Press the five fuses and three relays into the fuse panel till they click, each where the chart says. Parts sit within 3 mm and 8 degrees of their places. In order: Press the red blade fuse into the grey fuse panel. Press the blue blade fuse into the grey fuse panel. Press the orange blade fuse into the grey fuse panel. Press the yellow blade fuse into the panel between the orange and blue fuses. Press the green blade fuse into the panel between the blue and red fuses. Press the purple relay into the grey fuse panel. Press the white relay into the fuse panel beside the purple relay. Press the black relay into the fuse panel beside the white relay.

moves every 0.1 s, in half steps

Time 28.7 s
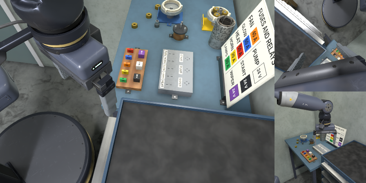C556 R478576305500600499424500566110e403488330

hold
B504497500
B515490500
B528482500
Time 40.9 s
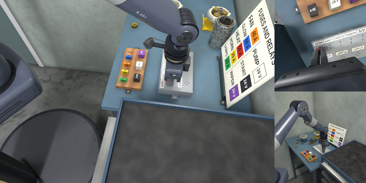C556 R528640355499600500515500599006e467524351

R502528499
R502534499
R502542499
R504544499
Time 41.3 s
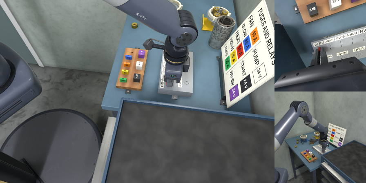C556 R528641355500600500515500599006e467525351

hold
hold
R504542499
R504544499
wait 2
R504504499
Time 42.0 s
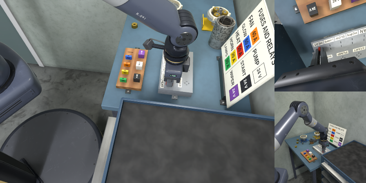C556 R528641355500600500515500599006e467525351

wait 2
R504504499500500500500
hold
R503502501
R502500499
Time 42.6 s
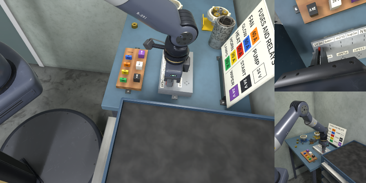C556 R528641355499600500515500599006e467524351

R500498500
hold
hold
R502516499
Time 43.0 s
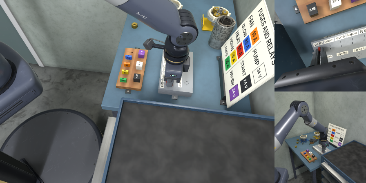C556 R528641355499600500515500599006e467524351

R503532501
R504542499
R504548499
hold
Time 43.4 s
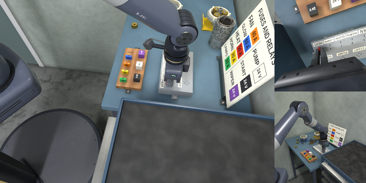C556 R528641355499600500515500599006e467525351

R504504499
hold
hold
hold
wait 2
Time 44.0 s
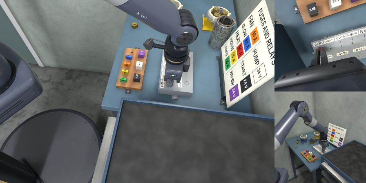C556 R528641355499600500515500599006e467524351

R503502501
hold
R500500500
R498500501
R497498499
R496496501
R494494499
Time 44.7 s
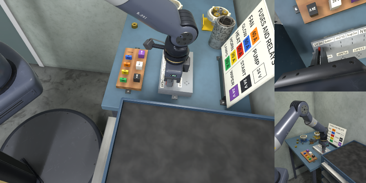C556 R528641355499600500515500599006e467524351

hold
R493494500
hold
hold
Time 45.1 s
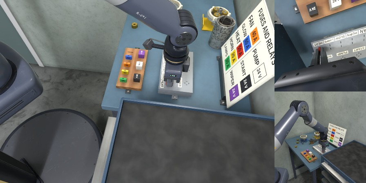C556 R528641355500600500515500599006e466524351

R493494500499500503516
hold
R496494501500500500500
hold
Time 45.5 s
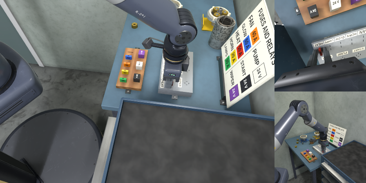C556 R527640355499600500515500599022e466523351

R498496501
R497484502
R490472507
R475472521
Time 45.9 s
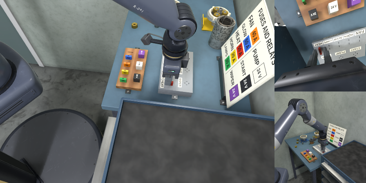C556 R526637356499600500515500599022e465521351

R459480536
R445490550
R434496560
R427498564
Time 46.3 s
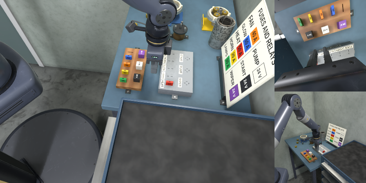C556 R515635367499600500515500599022e458514357

R427498564
R429498563
R432500561
R438502555
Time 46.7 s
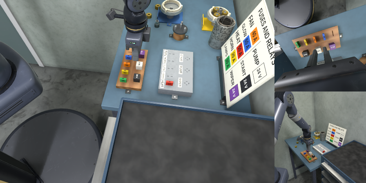C556 R498635382500600499515501599022e451509365

R450506544
R465510530
R479510519
R490508507
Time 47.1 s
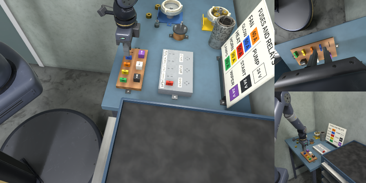C556 R492637389500600500515500599022e448508370

R498506501
hold
hold
hold
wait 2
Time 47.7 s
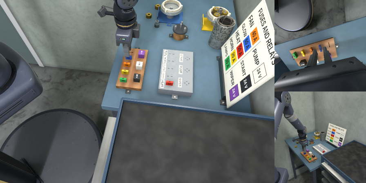C556 R492637389499600500515500599022e449508370

R499508498
R501518497
R502526499
R500528500
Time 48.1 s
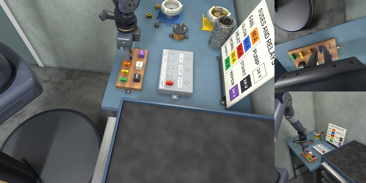C556 R492642389499600500515500599022e451511371

R499522498
R499512498
R500504500
hold
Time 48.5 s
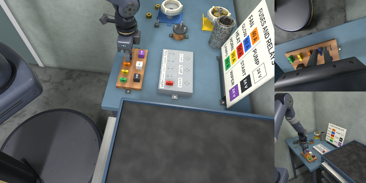C556 R492644389499600500515500599022e453513372

hold
R499498498500500500478
hold
hold
hold
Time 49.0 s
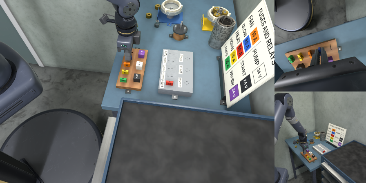C556 R492644388499600500515500599007e453513372

hold
hold
hold
R499488498
R499476498
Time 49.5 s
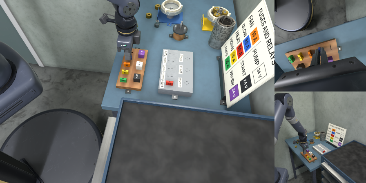C556 R492644388499600500515500599006e452512372

R505462497
R513456494
R532464486
R552478478
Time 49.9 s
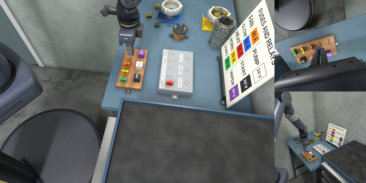C556 R494636388499600500515500599006e449509369

R573492469
R585498466
R589500464
R587500465
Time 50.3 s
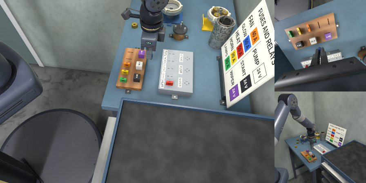C556 R511634381499600500515500599006e457515364

R577502469
R566504474
R545510481
R526514488
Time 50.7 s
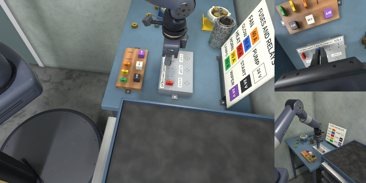C556 R528636374499600500515500599006e465523361

R511508495
hold
hold
hold
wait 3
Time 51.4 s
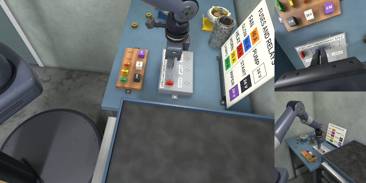C556 R530637373499600500515500599006e466525361

R500502500
R503506501
R504508499
R503510498
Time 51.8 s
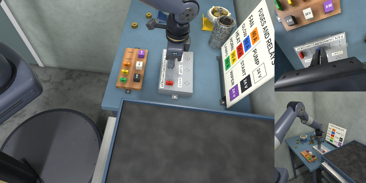C556 R531638373499600500515501599006e466526361

R501512497
R499516498
hold
hold
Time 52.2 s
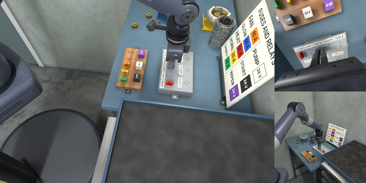C556 R531639373499600500515500599006e467527361

R499512498
hold
R500514500
R500524500
R500534500
R503540501
R503544501
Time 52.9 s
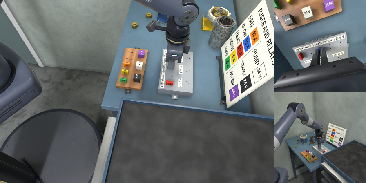C556 R531640373499600500515501599006e468528361

R503544501
hold
hold
R500518500
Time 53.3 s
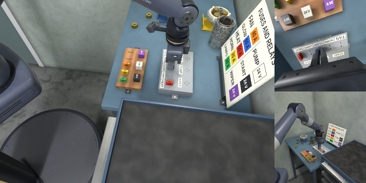C556 R531641373499600500515501599006e468528361

R497500499
R497496499
hold
hold
R497496499500500500516
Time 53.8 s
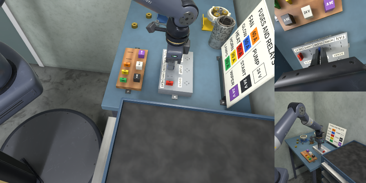C556 R531641373499600500515500599006e467527361

hold
hold
hold
hold
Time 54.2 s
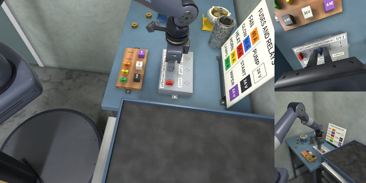C556 R530640373499600500515501599022e467527361

hold
R497492499
R493478500
R478472503
R457476507
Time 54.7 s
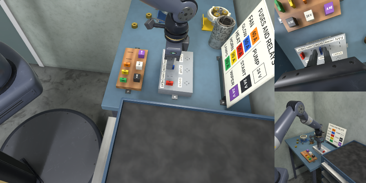C556 R528637373499600500515500599022e465524361

R433486510
R415492512
R405496512
R402498514
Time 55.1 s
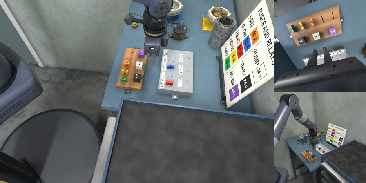C556 R511635376500600500515500599022e456513362

R411500513
R421502511
R438506507
R456510505
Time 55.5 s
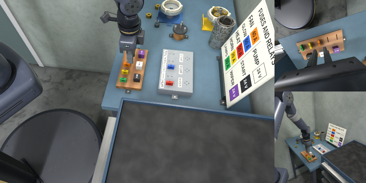C556 R494636379500600500515500599022e449507365

R475510502
R491506501
R497504499
R500502500
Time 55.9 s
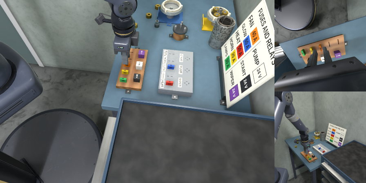C556 R491637379499600500515500599022e449507365

hold
hold
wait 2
R498508501
R498518501
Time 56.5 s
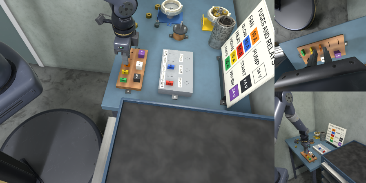C556 R491638380499600500515500599022e449507366

R498526501
R500526500
R499520498
R499512498
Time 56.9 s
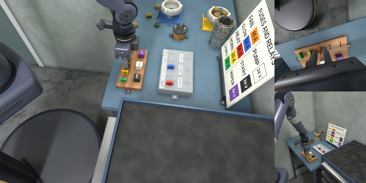C556 R491644380499600500515500599022e453511367

R499506498
hold
hold
R498498501500500500478
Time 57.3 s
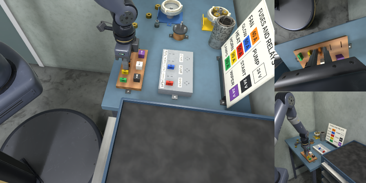C556 R491645380499600500515500599022e453511367

hold
hold
R499500498
hold
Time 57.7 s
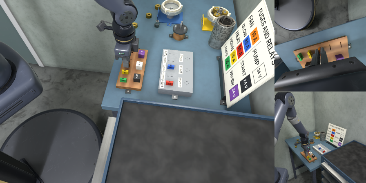C556 R491644380499600500515500599006e453511367

hold
R499498498
R499488498
R500474500
R506460501
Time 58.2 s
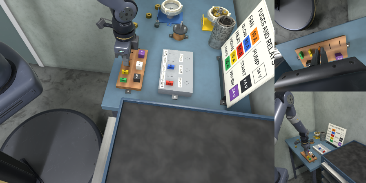C556 R491642380499600500515500599006e451510366

R518454505
R540466510
R561482517
R582492523
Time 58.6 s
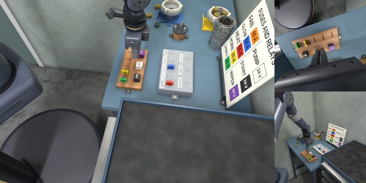C556 R502634383499600500515501599006e451509366

R593498525
R597500528
R594500527
R585502524
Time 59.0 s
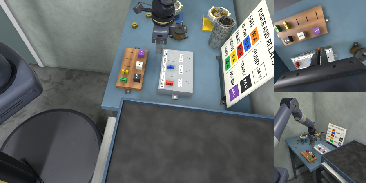C556 R523635389499600499515501599006e460520368

R572504520
R552510514
R530514509
R512508504
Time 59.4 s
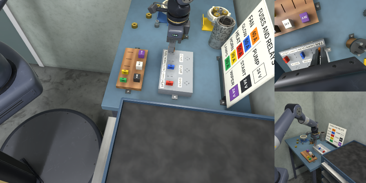C556 R533637391499600499515501599006e466530370

hold
hold
hold
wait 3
R501502497
